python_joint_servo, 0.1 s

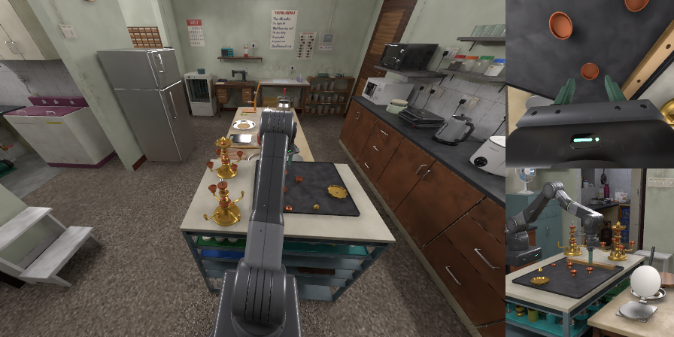R joints 5 61 46 0 74 -35, 735 -123 84, 0 0 -100, -51 86 0, 57. Torso joints 505. Base. Camera -81 6 679, 79 6 -61, 7 -100 0
arm.servo_j([0.085, 1.060, 0.800, -0.001, 1.284, -0.619])
arm.gripper.move(0.057)
torso.move(0.505)
base.move(0.000, 0.000, 0.000)

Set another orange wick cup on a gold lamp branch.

arm.servo_j([0.086, 1.066, 0.806, 0.000, 1.272, -0.619])
